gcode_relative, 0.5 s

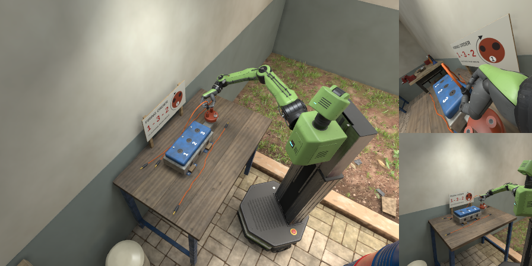R 445 -494 196, 19 86 -48, 98 -21 1, 3, tips 18 33 106, 18 58 109, 6 45 62, -10 43 55. Base. Camera 766 610 1389, -15 -60 -78, -97 22 1

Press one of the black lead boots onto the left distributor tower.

G91 G1 X0.7 Y4.1 Z-5.6 A3.1 B-2.3 C-2.1 S0.0
